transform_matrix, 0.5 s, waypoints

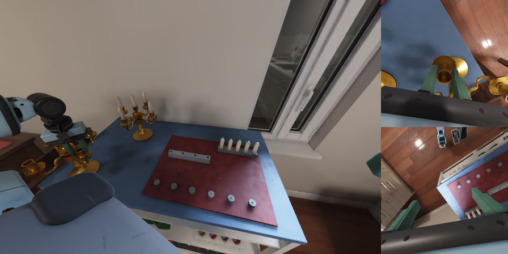R 334 -147 480, 0 0 -100, 0 100 0, 110. L 249 615 197, 0 3 -100, -87 49 2, 29. Base. Head 30 36. Camera 165 43 586, 70 40 -59, 50 -87 0
right matrix: -1.000 0.002 0.003 0.334 0.002 1.000 0.003 -0.147 -0.003 0.003 -1.000 0.480; gripper: 0.110
left matrix: -0.490 -0.872 -0.005 0.249 -0.871 0.490 0.027 0.615 -0.021 0.017 -1.000 0.197; gripper: 0.029
base: 0.000 0.000 0.000
head: 0.525 0.635

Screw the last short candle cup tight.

right matrix: -1.000 0.002 0.003 0.335 0.002 1.000 0.002 -0.147 -0.003 0.002 -1.000 0.480
left matrix: -1.000 0.027 -0.007 0.250 0.026 0.999 0.040 0.616 0.008 0.040 -0.999 0.197; gripper: 0.000
